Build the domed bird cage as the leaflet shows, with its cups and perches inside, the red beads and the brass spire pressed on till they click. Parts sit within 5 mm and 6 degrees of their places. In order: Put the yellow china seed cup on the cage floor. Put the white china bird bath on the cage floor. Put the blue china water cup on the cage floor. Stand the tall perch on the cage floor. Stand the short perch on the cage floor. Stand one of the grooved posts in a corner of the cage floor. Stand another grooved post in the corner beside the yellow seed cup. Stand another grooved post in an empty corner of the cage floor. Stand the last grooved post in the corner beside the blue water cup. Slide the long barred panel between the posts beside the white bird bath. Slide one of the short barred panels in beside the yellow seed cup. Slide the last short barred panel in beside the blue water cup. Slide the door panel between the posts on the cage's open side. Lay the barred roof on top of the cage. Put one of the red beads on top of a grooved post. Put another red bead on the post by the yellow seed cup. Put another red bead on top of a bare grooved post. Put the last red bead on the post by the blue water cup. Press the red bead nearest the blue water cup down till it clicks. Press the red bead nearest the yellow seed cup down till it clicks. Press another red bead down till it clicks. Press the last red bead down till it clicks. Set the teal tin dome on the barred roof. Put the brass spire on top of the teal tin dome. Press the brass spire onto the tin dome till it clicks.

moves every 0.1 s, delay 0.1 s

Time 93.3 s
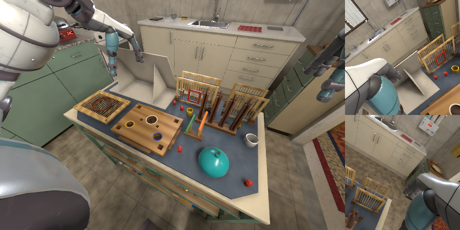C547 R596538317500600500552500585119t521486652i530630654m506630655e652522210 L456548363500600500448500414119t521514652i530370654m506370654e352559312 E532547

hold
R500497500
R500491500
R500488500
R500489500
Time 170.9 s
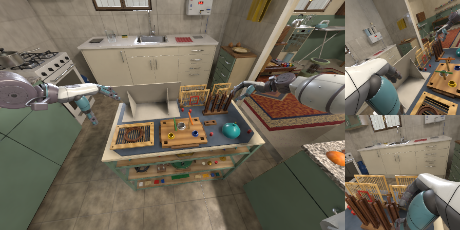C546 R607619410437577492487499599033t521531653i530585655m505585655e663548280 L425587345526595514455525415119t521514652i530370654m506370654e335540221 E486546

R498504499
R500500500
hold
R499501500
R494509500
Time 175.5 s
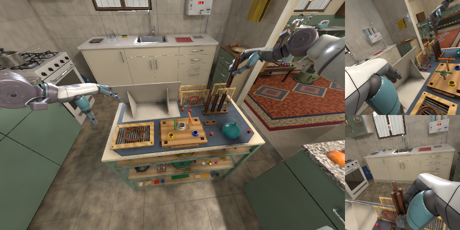C546 R582569401437577493488499599015t521540653i529575655m506575655e666539275 L425587345526595514455525415119t521514652i530370654m506370654e335540221 E486546

R451510485
R451513485
R452516485
R452518486499499501500e493501515
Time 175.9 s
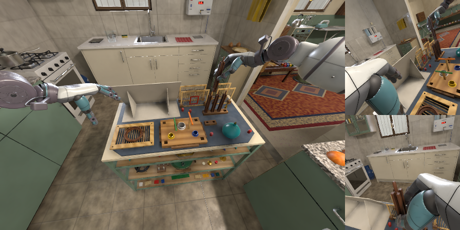C546 R560574395437577493487499599015t521540653i529575655m506575655e665540278 L425587345526596514455525415119t521514652i530370654m506370654e335540221 E486546

R452519486
R453518487
R453521486
R453520486
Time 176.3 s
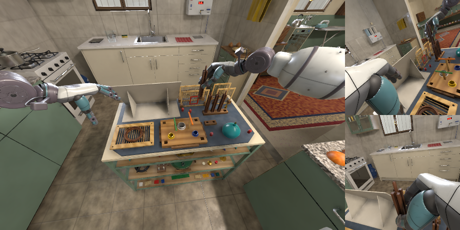C546 R540582389436576492487500599015t521540653i529575655m506575655e661541285 L425587345526596514455525415119t521514652i530370654m506370654e335540221 E486546

R453520487
R453520487e482507526
R453520488e482508526
R453520488500499501500e479511527
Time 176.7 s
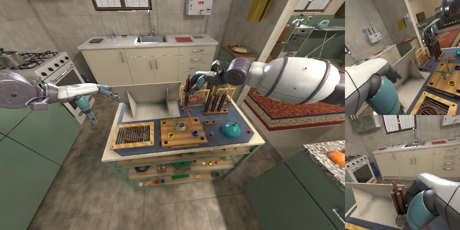C546 R519591383436576491487500599015t521540653i529575655m506575655e654545295 L425587345526596514455525415119t521514652i530370654m506370654e335540221 E486546

R452521489e477515528
R452520490e473517529
R455525492e471520528
R460529495e472522524
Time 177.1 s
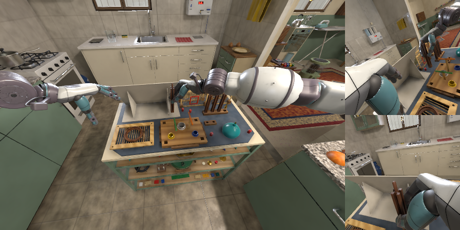C546 R498600379435576491486500599015t521540653i529575655m506575655e644551307 L425587345526596514455525415119t521514652i530370654m506370654e335540221 E486546

R471537496e478525516
R482541497e484525509
R493536499e491520503
R499525500e496513500
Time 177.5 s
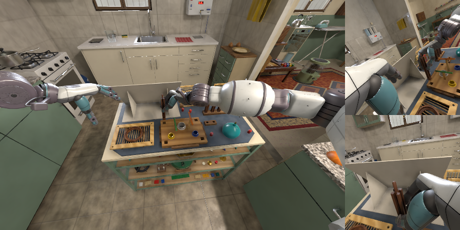C546 R487616377435576491486500599015t521540653i529575655m506575655e634561315 L425587345526596514455525414119t521514652i530370654m506370654e335540221 E486546

R500512499
R500505499
hold
hold
R501503500
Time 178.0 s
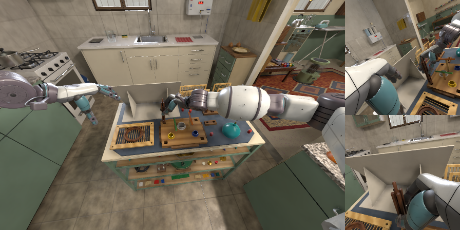C546 R487620377435576491486500599015t521540653i529575655m506575655e633564315 L425587345526595514455525415119t521514652i530370654m506370654e335540221 E486546

R501507500
R500509500
R500508500
R500505500
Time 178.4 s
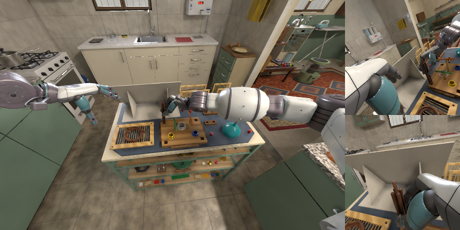C546 R487623377435576491486500599015t521540653i529575655m506575655e633566315 L425587345526595514455525415119t521514652i530370654m506370654e335540221 E486546

hold
hold
hold
R500504500
R500508500
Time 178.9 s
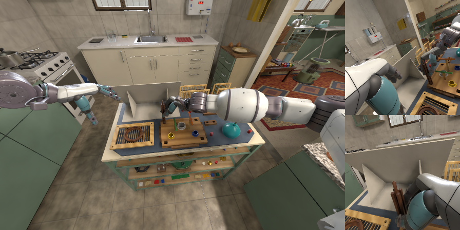C546 R487624377435576491486500599015t521540653i529575655m506575655e633567315 L425587345526595514455525415119t521514652i530370654m506370654e335540221 E486546

R500510500
R500508500
hold
R500501500
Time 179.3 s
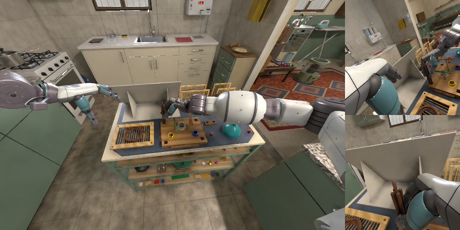C546 R487628377435576491486500599015t521540653i529575655m506575655e632569314 L425587345526595514455525415119t521514652i530370654m506370654e335540221 E486546

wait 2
Rt501508498i500495498m500498499
Rt501500500i500499500m500499500
Rt500499500i500501500m500501500
hold
Rt499500500i500501500m500501500
Rt500499500i500501500m500502500
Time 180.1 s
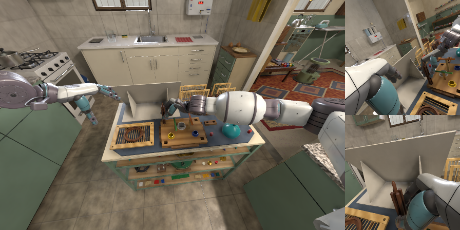C546 R487628377435576491486500599018t521538654i529577655m505576655e632569314 L425587345526595514455525415119t521514652i530370654m506370654e335540221 E486546

Rt500495500i500505500m500506500
Rt500492500i500508500m500508500
Rt500495500m500506500
Ri500503500
Rt500501500
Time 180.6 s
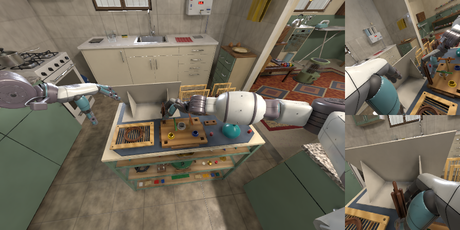C546 R487628377435576491486500599032t521531654i529584655m505584655e632569314 L425587345526595514455525415119t521514652i530370654m506370654e335540221 E486546

hold
hold
hold
hold
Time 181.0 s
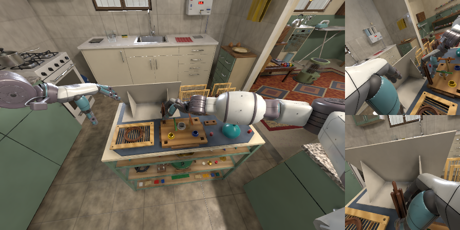C546 R487628377435576491486500599032t521532654i529584655m505584655e632569314 L425587345526595514455525415119t521514652i530370654m506370654e335540221 E486546

hold
R506491501
R512482502t500499500i500501500m500501500
R516474502e514479494
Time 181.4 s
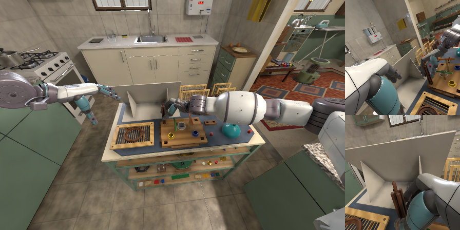C546 R488627377435576491486500599032t521532654i529584655m505584655e633568314 L425587345526595514455525415119t521514652i530370654m506370654e335540220 E486546

R519472502e516476492
R527468505
R534467506
R539469507
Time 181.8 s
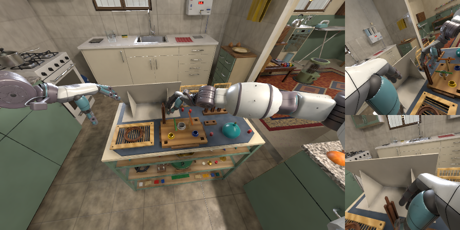C546 R497615379435576491486499599034t521531654i529585655m505585655e640559310 L425587345526595514455525415119t521514652i530370654m506370654e335540221 E486546

R543472507
R546475508e524478473
R547478510e522480473
R547481513e519486474
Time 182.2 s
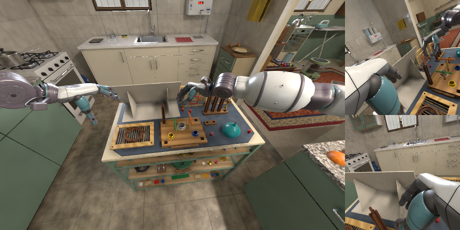C546 R515602382435576491486499599034t521531654i529585655m505585655e651549299 L425587345526595514455525415119t521514652i530370654m506370654e335540221 E486546

R547485514e516491476
R547487517500501500500e514490479
R547490519
R547490522
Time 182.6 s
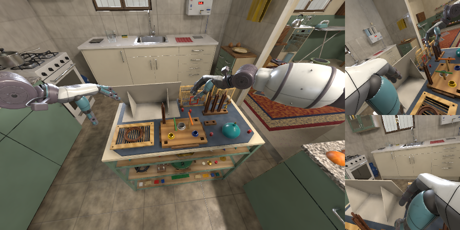C546 R536595388435576491486500599034t521531654i529585655m505585655e659544288 L425587345526595514455525415119t521514652i530370654m506370654e335540221 E486546

R546492523500500499500
R547497521
R548499520
R549502518
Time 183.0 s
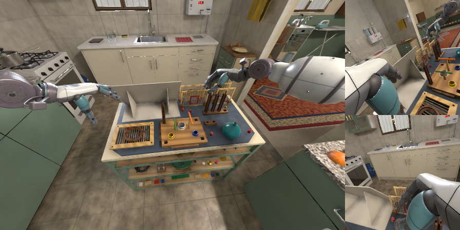C546 R556591397436576492487500599034t521531654i529585655m505585655e662542283 L425586344526595515455525415119t521514652i530370654m506370654e335539220 E486546

R549504516
R550506514501501499500
R550508512e504497492
R549513510
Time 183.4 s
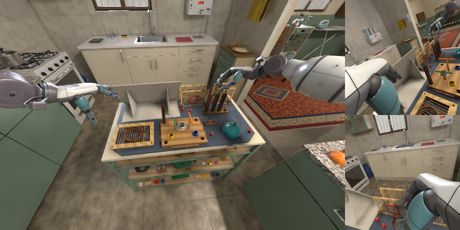C546 R578593404436576492487499599034t521531654i529585655m505585655e664543279 L425586344526595514455525415119t521514652i530370654m506370654e335539220 E486546

R546518509
R534530507
R520537506
R502542503
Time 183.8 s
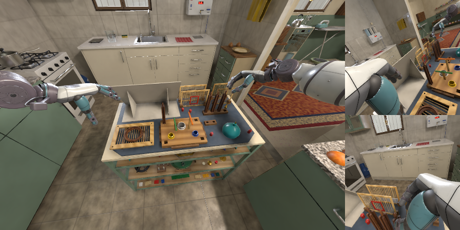C546 R596601408436577492487499599034t521531654i529585655m505585655e664544278 L425587345526595514455525415119t521514652i530370654m506370654e335540221 E486546

R491540500
R487532498
R488522498
R493511498
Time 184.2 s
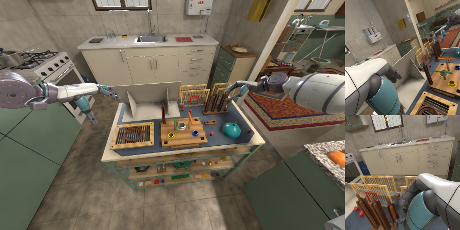C546 R595618408436577492487499599034t521531654i529585655m505585655e663548281 L425587345526596514455525415119t521514652i530370654m506370654e335540220 E486546

hold
hold
hold
R495509500
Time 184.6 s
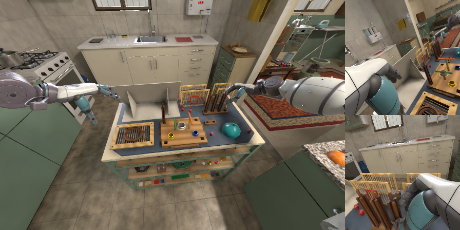C546 R593621408436577493487499599034t521531654i529585655m505585655e662549281 L425586345526595514455525415119t521514652i530370654m506370654e335540221 E486546

R490517499
R488521498e496503507
R489517499500499500500
R493509500
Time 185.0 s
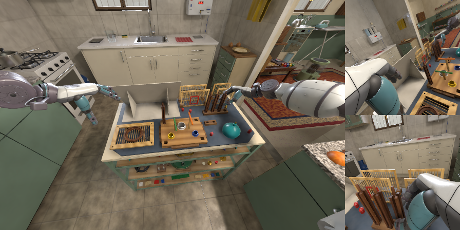C546 R590627408436577492487499599034t521531654i529585655m505585655e661550283 L425587345526596514455525415119t521514652i530370654m506370654e335540221 E486546

R498504499
hold
hold
Rt500503500i500496500m500498500
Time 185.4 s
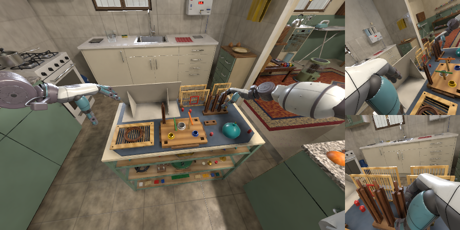C546 R588629408436577492486499599034t521531654i529585655m505585655e661551284 L425587345526595514455525415119t521514652i530370654m506370654e335540221 E486546

Rt500506500i500493500m500494500
Rt500506500i500493500
Rt500506500i500493500m500494500
Rt500505500i500493500m500494500
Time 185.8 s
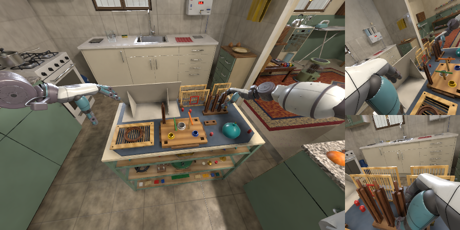C546 R588629407436577492486499599024t521536654i529579655m505581655e661551284 L425587345526595514455525415119t521514652i530370654m506370654e335540221 E486546

Rt500505500i500493500m500494500
Rt500500499i500498499m500497499
Rt501508498i500494498
R500501500t501514496i500491497m501498498
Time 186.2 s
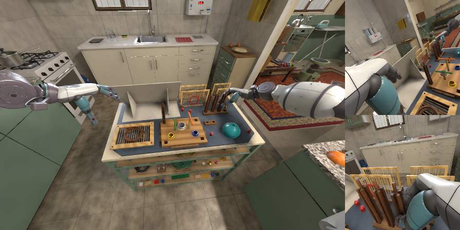C546 R588629408436577492486499599017t521537654i529574656m505575655e661551284 L425587345526595514455525415119t521514652i530370654m506370654e335540221 E486546

Rt502519494i500489496m501496498
R500499500t502517495
R500492500t502517495i500488496m500495498
R500485500
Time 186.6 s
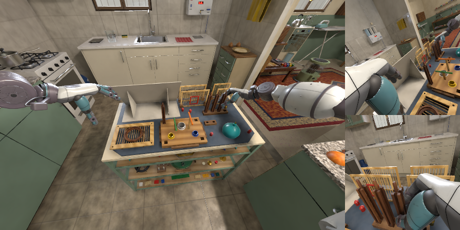C546 R588629407436577492486499599015t521540653i530574655m506576654e660551284 L425587345526595514455525415119t521514652i530370654m506370654e335540221 E486546

R500482500
R500484500
R500490500
hold
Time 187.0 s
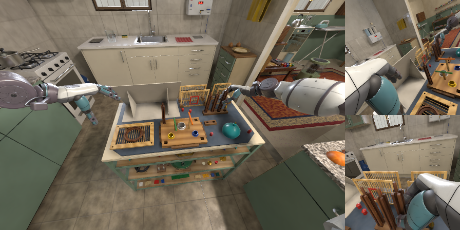C546 R588623408437577492487499599015t521540653i530574655m506576654e662549283 L425587345526595514455525415119t521514652i530370654m506370654e335540221 E486546

hold
R500489499
R500476496
R502465488
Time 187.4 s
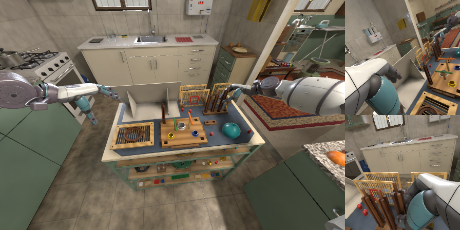C546 R588620407436577492486499599015t521540653i530574655m506576654e662548282 L425587345526596514455525415119t521514652i530370654m506370654e335540220 E486546

R501461479
R492465472
R480471469499501500500
R469477468
